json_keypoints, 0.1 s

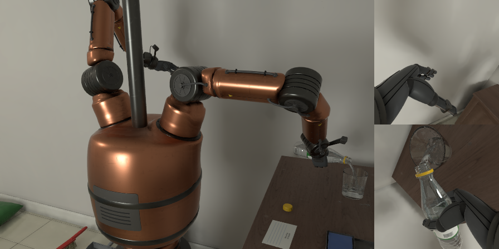R 376 -568 123, 100 -9 -3, -4 -6 -100, 41, tips 13 12 104, 17 65 105, 3 66 107, -10 70 102. L 485 93 386, 0 -83 -56, -100 -1 1, 81, tips 13 10 103, 18 -89 104, 3 -89 105, -11 -90 102. Camera -902 -571 617, 87 39 -30, 40 -91 -3
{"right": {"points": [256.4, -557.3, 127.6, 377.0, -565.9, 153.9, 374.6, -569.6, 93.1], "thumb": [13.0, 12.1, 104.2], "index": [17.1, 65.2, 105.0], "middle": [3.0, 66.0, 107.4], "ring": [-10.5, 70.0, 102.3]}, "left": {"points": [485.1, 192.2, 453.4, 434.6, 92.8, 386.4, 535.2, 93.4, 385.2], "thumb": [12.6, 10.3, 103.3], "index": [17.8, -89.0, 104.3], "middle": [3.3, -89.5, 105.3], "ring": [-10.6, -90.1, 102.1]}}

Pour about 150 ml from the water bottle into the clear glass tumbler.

{"right": {"points": [256.4, -556.5, 129.5, 376.7, -565.9, 149.1, 375.2, -567.9, 103.2], "thumb": [15.1, 39.1, 98.1], "index": [17.0, 54.8, 103.2], "middle": [3.6, 45.0, 101.8], "ring": [-10.4, 68.0, 102.4]}, "left": {"points": [485.1, 192.6, 453.3, 434.6, 93.2, 386.4, 535.2, 93.8, 385.2]}}
